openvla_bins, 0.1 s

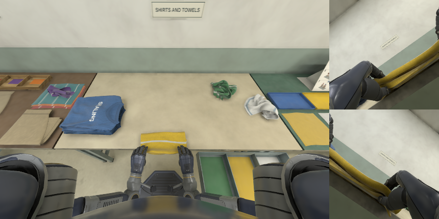R 93 244 671, -9 -40 91, -6 -91 -40, 3, tips 16 37 125, 22 56 127, 4 56 127, -13 47 122, -27 49 110. L -118 242 670, 11 -39 91, -7 91 40, 3, tips 16 -36 125, 23 -53 126, 5 -54 126, -12 -49 121, -27 -49 109. Base. Head 0 54. Camera 1513, 0 -58 -81

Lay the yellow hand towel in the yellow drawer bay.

128 120 121 121 129 128 0 128 128 128 128 128 128 128 128 128 128 128 128 128 128 128 128 121 121 121 127 128 0 128 128 128 128 128 128 128 128 128 128 128 128 128 128 128 128 128 128 128 128
